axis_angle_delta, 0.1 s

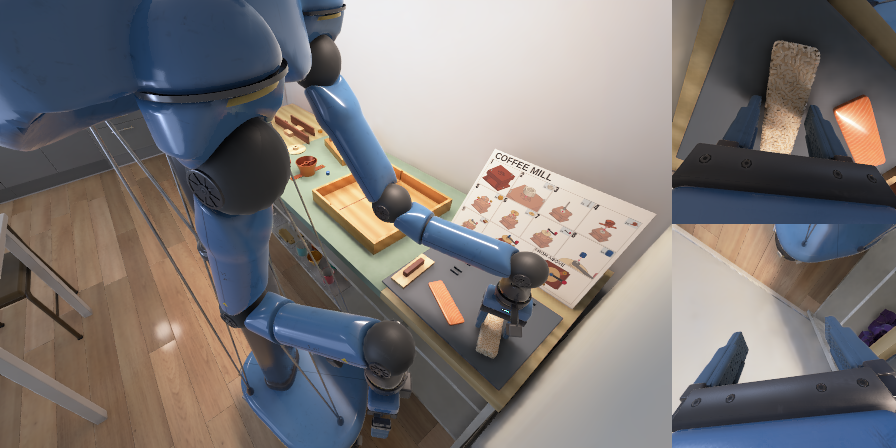R 269 -283 101, 0 0 -100, 0 100 0, 94. L 546 -51 36, 0 0 -100, -93 36 0, 54. Base. Camera 241 -495 753, -14 73 -67, 99 15 -4

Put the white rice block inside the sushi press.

right position: 0.0 0.0 0.0
left position: 0.0 0.0 0.0; gripper: 5.1
base: 0.0 0.0 0.0
